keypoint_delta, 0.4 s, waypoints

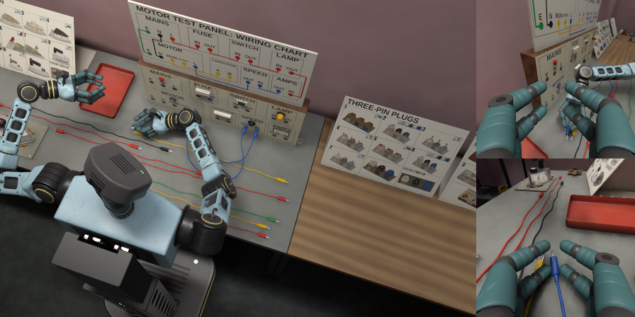R -335 1648 831, -90 42 11, 12 0 99, 11, tips 18 -14 130, 19 13 130, -19 13 130, -19 -13 129. L -430 1413 854, 92 29 27, 29 0 -96, 22, tips 19 19 131, 19 -19 131, -19 -20 131, -19 19 131. Base. Camera 1682, 2 92 39, 100 -2 0

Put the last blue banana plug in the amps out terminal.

R500506511499500494500500507t500498501i500504501m500504501r500497502 L500500500501500495499500504t500500500i500500500m500500500r500500500 B500500500
